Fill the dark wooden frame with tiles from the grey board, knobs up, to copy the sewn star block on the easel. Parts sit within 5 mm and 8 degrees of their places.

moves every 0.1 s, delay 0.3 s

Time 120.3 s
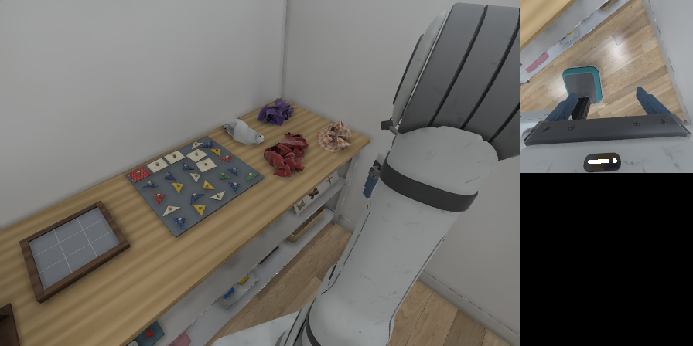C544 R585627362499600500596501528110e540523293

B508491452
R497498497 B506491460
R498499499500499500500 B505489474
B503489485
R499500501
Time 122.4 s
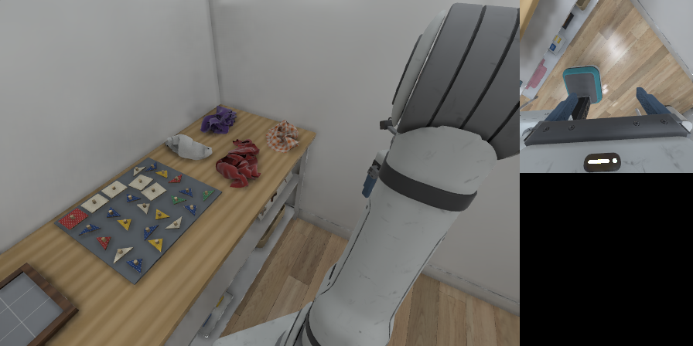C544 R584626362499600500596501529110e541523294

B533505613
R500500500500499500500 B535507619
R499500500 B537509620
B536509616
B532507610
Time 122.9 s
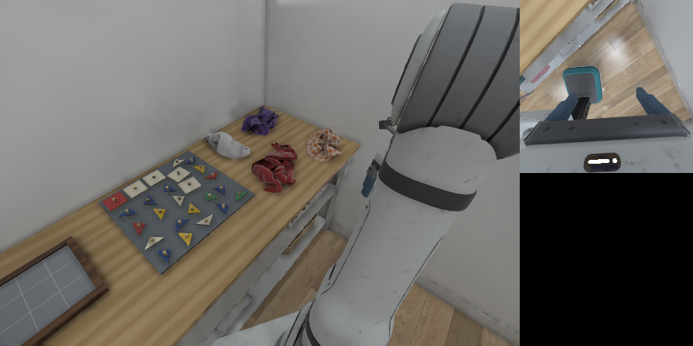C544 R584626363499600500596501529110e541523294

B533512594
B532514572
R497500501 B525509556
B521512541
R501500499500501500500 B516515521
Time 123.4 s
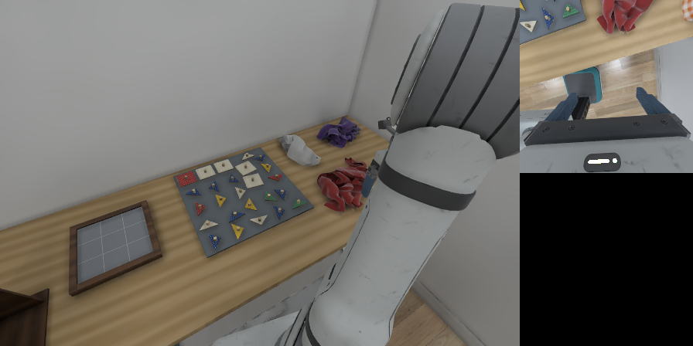C544 R583627363499600500596501529110e540523295

B509515515
R505500497 B503515508
R504499497
hold
hold
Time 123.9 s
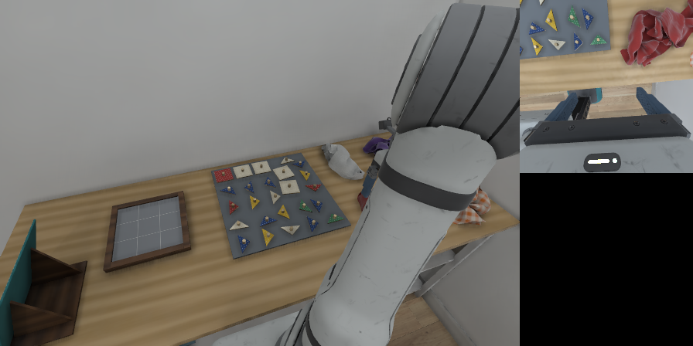C544 R584626362500600499596500529110e542523293

hold
hold
hold
hold
R500500501500500500460 B500500500
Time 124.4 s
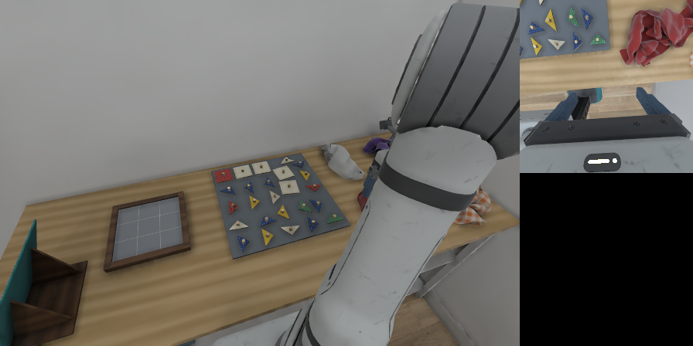C544 R584626362500600500596501529110e541523294

R498501503500500500460
R495502507500500500460
R490504515500500500460
R486506522500500500460
R482510529500500500460
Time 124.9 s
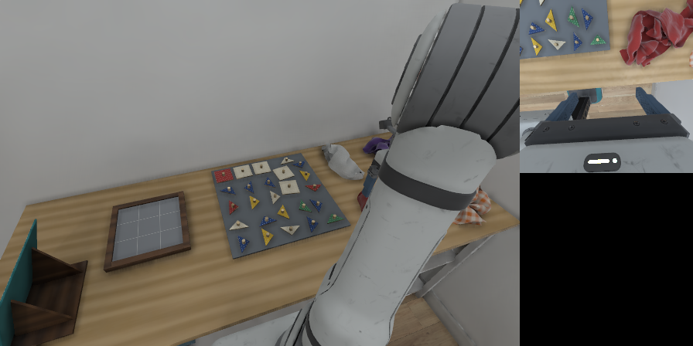C544 R584626363500600500596501529103e541523294

R479512533500500500460
R478513535500500500460
R478514535501500500463
R477516535
R477517535
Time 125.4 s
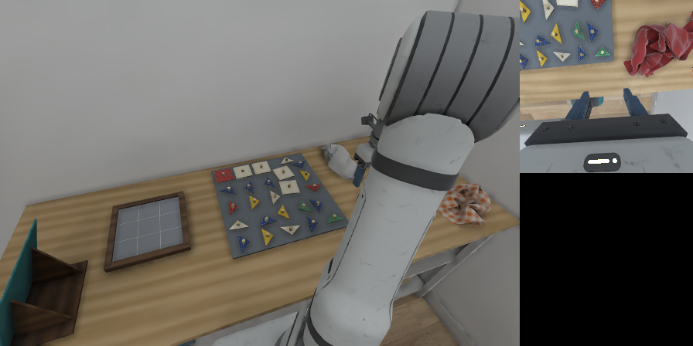C544 R576631375500600499596500529058e542526303

R477518535
R478519535
R478520534501499500500
R477521535
R477523535
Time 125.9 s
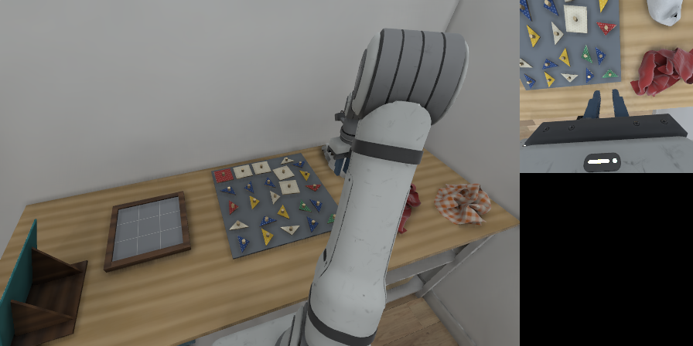C544 R565638393500600499596500529021e541533319

R478524535
R478525535
R477526534
R478527535
R478528535
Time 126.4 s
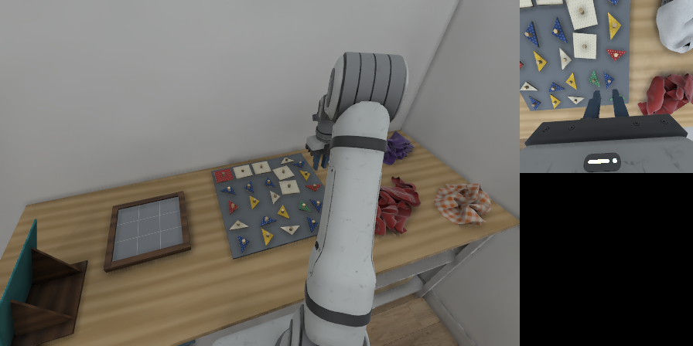C544 R551651413500600500596500529021e538544336

R478530535
R477531534
R477532535
R479532534
R481529530
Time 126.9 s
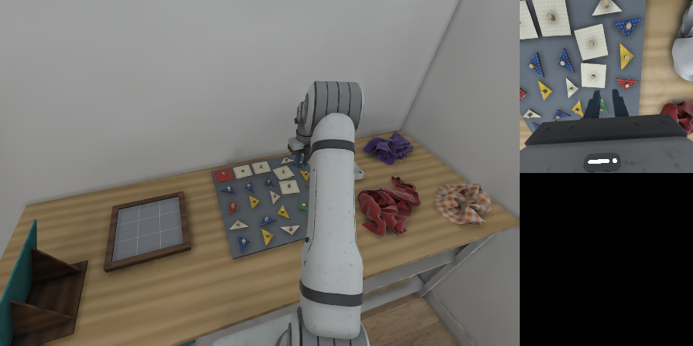C544 R539666432500600500596500529021e533562352

R484525524
R489517517501499500500
R494510510
R498504505
R499501501
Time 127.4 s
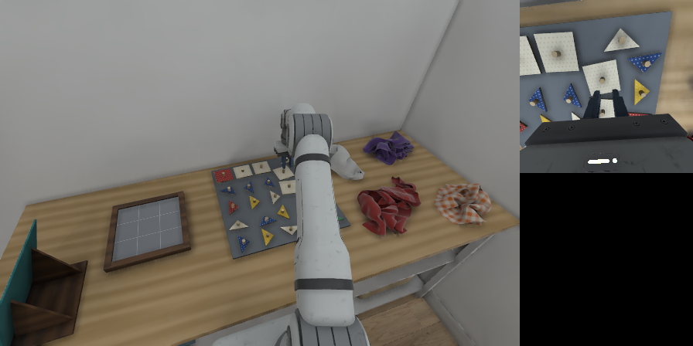C544 R528682449500600500596500529021e528585365

hold
hold
hold
hold
R500505499
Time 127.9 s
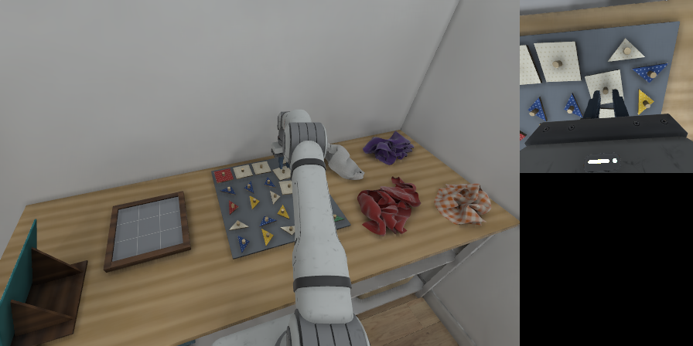C544 R526685452500600500595500530021e527590366

R500510498
R500513498
R500512499
R500510499
R500508500
hold
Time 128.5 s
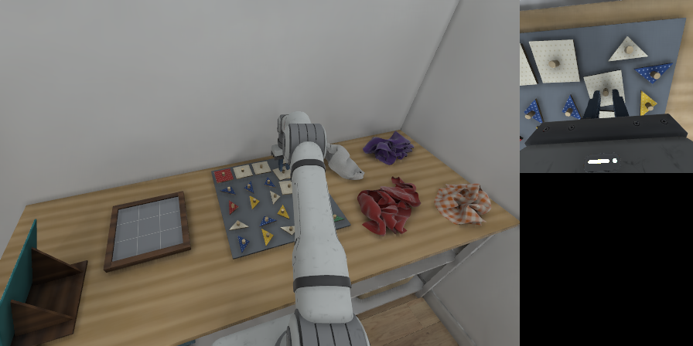C544 R526688452500600500595500530021e527592367

hold
hold
hold
R500500500500500500479
hold
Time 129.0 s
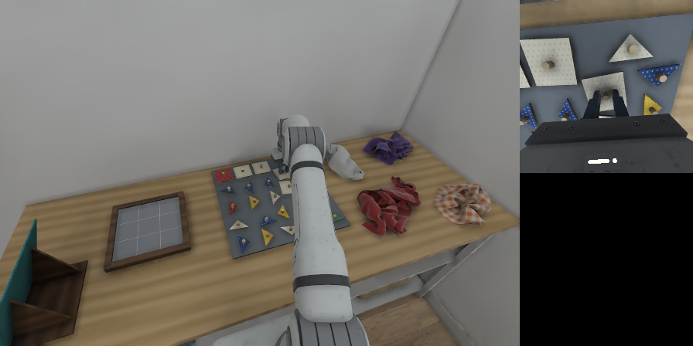C544 R526692451500600500595500530021e527594367

hold
hold
hold
hold
R500499500
R500494500
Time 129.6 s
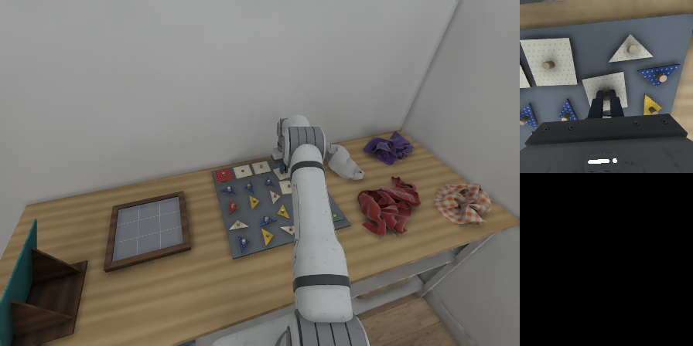C544 R526692451500600500595500530011e527594367

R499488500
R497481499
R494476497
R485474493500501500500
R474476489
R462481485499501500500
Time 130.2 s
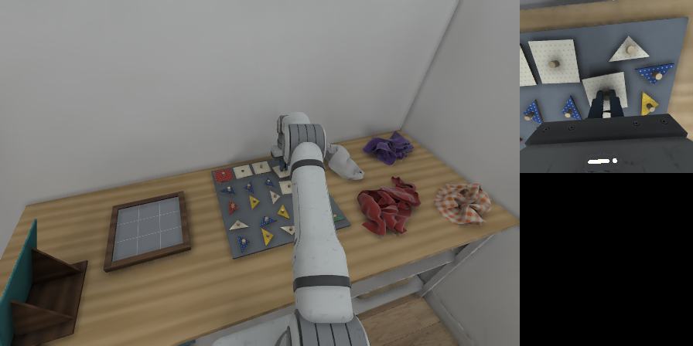C544 R526688451500600500595500530011e527591367

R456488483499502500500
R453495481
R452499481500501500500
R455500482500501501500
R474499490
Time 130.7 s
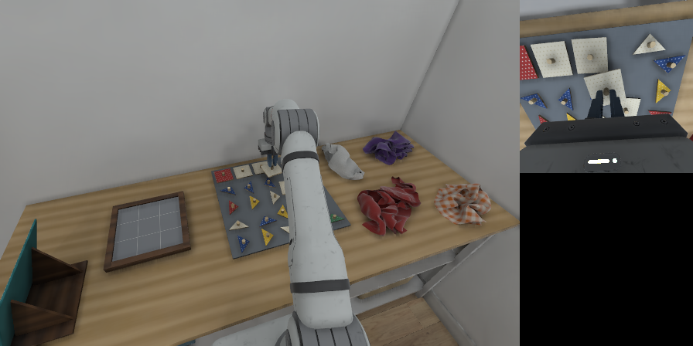C544 R510677445500600500596500528010e518579362

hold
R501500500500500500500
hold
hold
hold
